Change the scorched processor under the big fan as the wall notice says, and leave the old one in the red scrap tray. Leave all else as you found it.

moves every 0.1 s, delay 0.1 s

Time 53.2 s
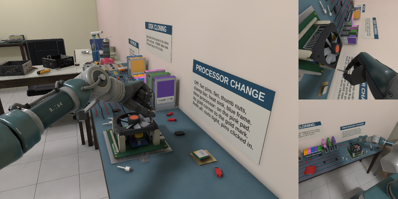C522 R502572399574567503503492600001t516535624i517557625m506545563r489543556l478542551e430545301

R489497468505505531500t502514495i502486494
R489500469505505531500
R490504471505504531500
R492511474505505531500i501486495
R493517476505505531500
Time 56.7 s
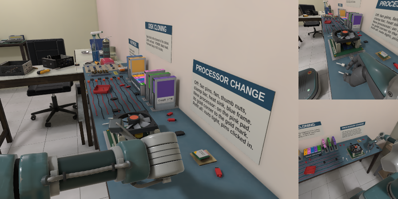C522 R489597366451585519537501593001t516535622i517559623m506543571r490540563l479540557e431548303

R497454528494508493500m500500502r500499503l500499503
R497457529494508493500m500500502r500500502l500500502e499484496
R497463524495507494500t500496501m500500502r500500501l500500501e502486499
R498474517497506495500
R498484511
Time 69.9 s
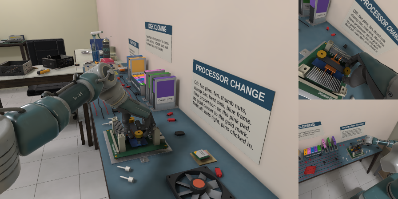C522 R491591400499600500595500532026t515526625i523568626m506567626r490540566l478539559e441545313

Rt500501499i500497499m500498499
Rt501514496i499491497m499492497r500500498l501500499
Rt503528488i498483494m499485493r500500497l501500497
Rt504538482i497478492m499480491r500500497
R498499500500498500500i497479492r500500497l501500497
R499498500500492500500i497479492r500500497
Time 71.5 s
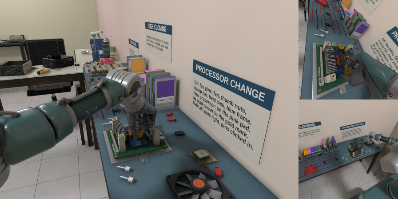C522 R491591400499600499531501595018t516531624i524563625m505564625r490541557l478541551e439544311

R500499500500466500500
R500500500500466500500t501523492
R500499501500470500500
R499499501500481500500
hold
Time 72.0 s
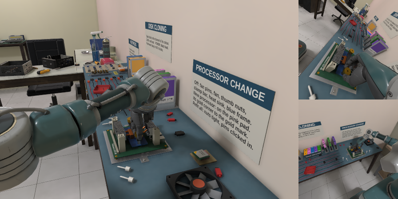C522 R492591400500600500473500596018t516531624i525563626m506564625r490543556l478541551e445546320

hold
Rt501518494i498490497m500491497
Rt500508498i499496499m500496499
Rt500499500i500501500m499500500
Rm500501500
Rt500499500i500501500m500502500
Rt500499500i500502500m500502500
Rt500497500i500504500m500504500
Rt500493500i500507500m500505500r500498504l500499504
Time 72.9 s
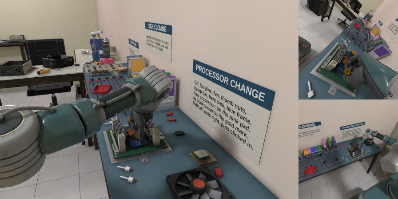C522 R492591400500600500467500594023t516528624i525565626m506567626r490543556l478541551e446546322

Rt500494500i499505500r500499504l500499503
Rt500497500m501502500r500498507l501498505
Rl500500503
Rr500499505l500500503
Rr500500502l500500503
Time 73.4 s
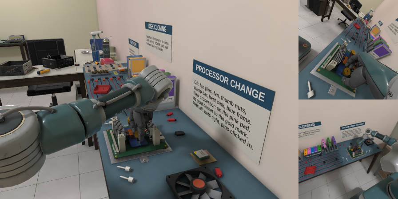C522 R492591401499600500467500594034t515522624i524571626m506571626r490540563l478540556e446546322

R502499507r500500502l500500502
R506498516
R505498522l501500501
R499499521
R492498518t500503500
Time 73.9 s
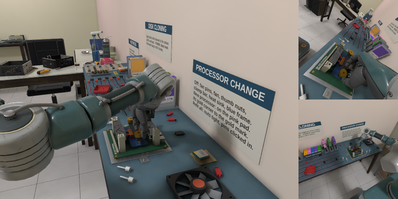C522 R494590405499600500467500594037t515519625i524571626m507571626r490540566l478540559e448547326

R486498514l500499501e501498501
R482499507t503506500
R481499500t505505500
R483500492t508503500
R489500486t508499500
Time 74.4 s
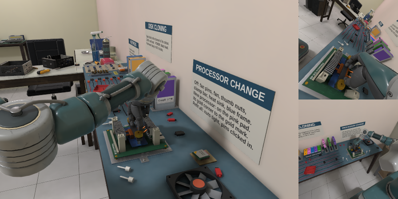C522 R488590411500600500467500594031t511525624i524571626m507571626r490540566l479539560e449546326

R497500483t505497500
R504500484t502495501
R510501488t500493501
R514501493t497492501
R515500501t495493501
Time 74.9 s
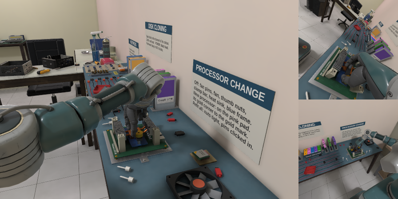C522 R488590404499600500467500594030t521526624i524571626m507571626r490540566l479539560e446546321

R514499508t493495500
R508499514t492499500
R502498517t494503499
R494498516t496506499
R488498513t499507499
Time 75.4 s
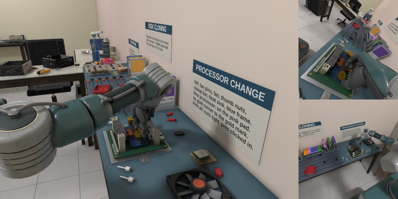C522 R493590407499600500467500595042t513515625i524571626m507571626r490540566l479539560e449547327

R483499507t501508500
R481499501t505508500
R483499493t508505500e493497485
R488500486t509501501
R496500483t507497501
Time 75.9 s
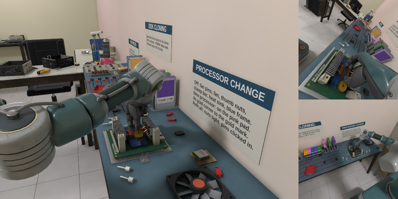C522 R487590410500600500467500594029t511528623i524571626m507571626r490540566l479539560e448547325

R504501484t505494501
R510501488t502492501
R514500493t498491501
R515500501t495492501
R515499508t492494501
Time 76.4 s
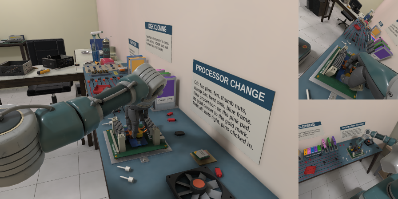C522 R489590403499600500467500595032t523524624i524571626m507571626r490540566l479539560e446546322

R509499514t492499500
R502498517t493503500
R493499516t496505499
R488499513t499507499
R484499507t502507499
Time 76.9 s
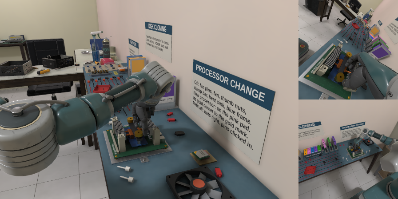C522 R493590409499600500467500595041t511516625i524571626m507571626r490540566l479539560e449547328

R482499500t505507500
R483500492t507505500
R488500486t508500501
R496501483t507496501
R503501483t505493502e495496490
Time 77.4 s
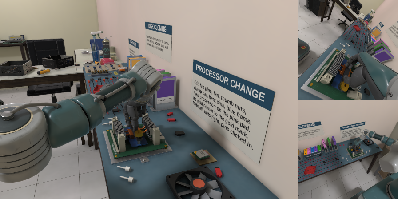C522 R486589409500600500467500594027t513529623i524571626m507571626r490540566l479539560e447547324

R510501487t501492502
R515500493t498491502
R515500501t496493501
R514499508t493495500
R509499514t493499499
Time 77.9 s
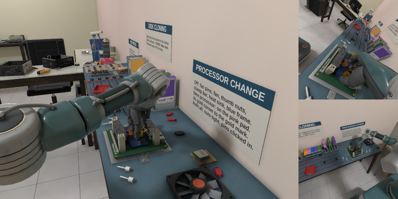C522 R491590403499600500467500595037t521519625i524571626m507571626r490540566l479539560e447546323

R502498517t493503499
R494499516t496506499
R488499513t498508499
R484499507t502508499
R482499500t505508500
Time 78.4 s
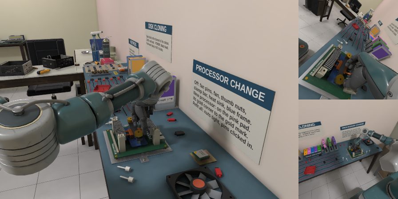C522 R492590410500600500467500594040t509517624i524571626m507571626r490540566l479539560e449546328

R483500492t507504500
R489501486t506500501
R497501484t505496501
R504500484t502494501
R510500488t499492501
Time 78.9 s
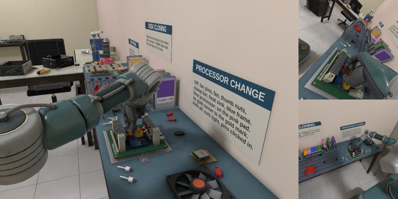C522 R486590407500600500467500594028t518529623i524571626m507571626r490540566l479539560e446547322

R514500493t497493501
R515500501t495496500
R514500508t495499500
R508499514t495502500e508499515
R502499517e506498512
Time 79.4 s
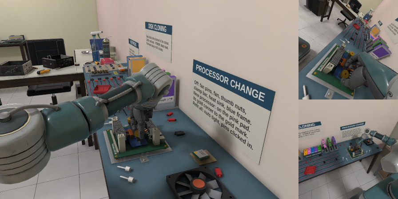C522 R493590404499600500467500595039t516517625i524571626m507571626r490540566l479539560e448547325

R494499516t499504500
R488500512t501504500
R483499506t503504500
R482500499
R484500491t504500500
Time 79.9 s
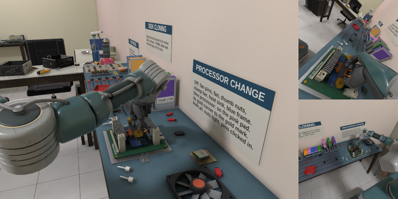C522 R490590411500600500467500594033t512524624i524571626m507571626r490540566l479539560e449546328

R490500486t504497500
R497500483t503495500
R504500483t501494500
R512500483t498494500
R518500485
